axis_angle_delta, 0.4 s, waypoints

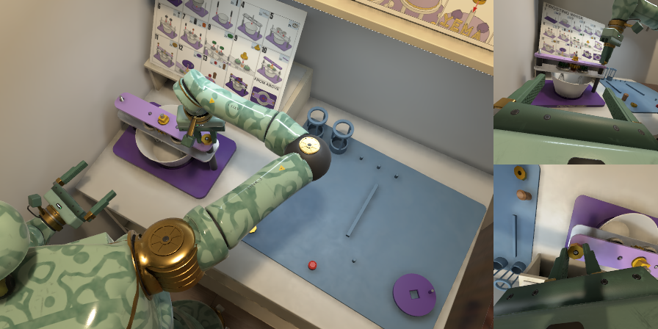R 403 -363 1010, 0 -1 -100, 32 95 -1, 27. L 391 -64 979, 48 -88 4, -88 -48 -1, 110. Base. Camera -190 -333 2025, 43 -9 -90, -29 -96 -4

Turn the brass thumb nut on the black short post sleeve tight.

right position: 0.0 0.0 0.0; rotation: 0.00 0.00 -1.00 45.8; gripper: 0.0
left position: 0.0 0.0 0.0
base: 0.0 0.0 0.0
